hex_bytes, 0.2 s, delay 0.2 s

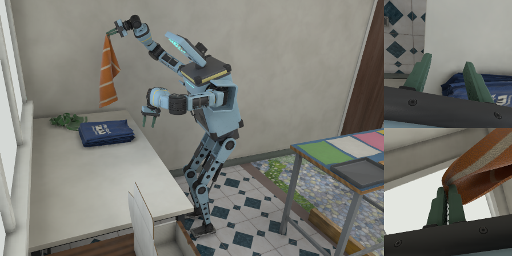R -562 302 2215, -90 42 -11, 42 91 4, 4. L -235 798 1810, -17 98 -5, -92 -18 -34, 49. Base. Camera 1769, 2 40 91, 100 -6 0

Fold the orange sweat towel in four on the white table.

800800800800800800FFF8008008008008008008E9800800800
